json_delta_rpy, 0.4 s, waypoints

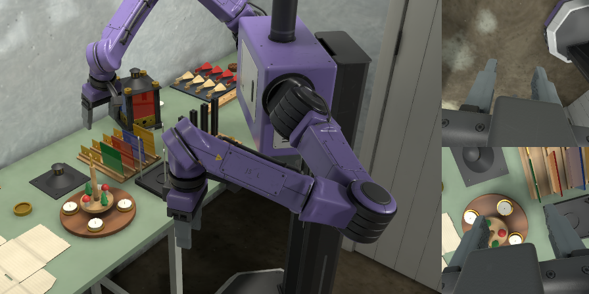R 522 -97 237, 15 -20 -97, -81 -59 -1, 72. L 330 429 271, 0 0 -100, -43 -90 0, 46. Base. Camera 400 1203 986, -14 -82 -55, -99 15 2

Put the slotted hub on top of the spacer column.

{"right": {"position": {"x": -37.1, "y": -167.0, "z": 5.5}, "rotation": {"roll": -0.3, "pitch": 0.1, "yaw": -9.2}}, "left": {"position": {"x": 0.0, "y": 0.3, "z": -0.2}}}
